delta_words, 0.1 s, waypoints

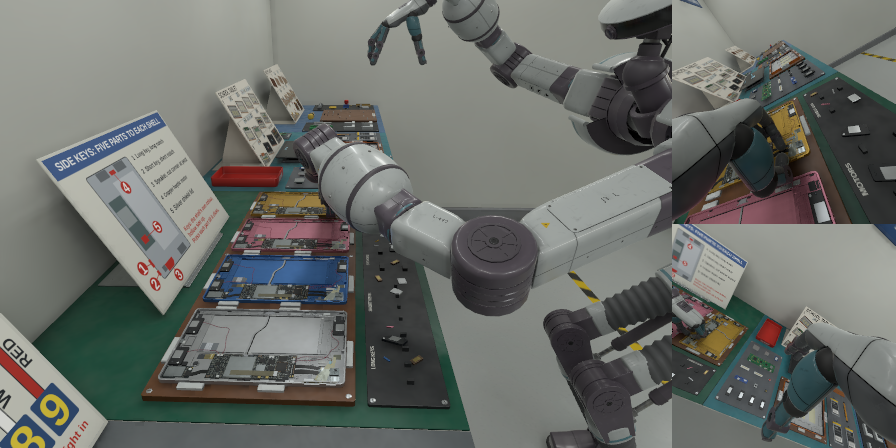R 181 85 1377, 0 100 0, -100 0 10, 119, tips 21 -14 152, 30 130 154, 6 130 155. L -16 436 1052, 5 99 12, 7 12 -99, 0, tips 24 -44 133, 27 -72 136, 9 -54 92. Base. Camera 444, 0 41 91, 100 1 0

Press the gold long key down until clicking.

R right 1 up 1 near 1 L down 5 tipaway 0t500500500i500500500m500500500 B500501500
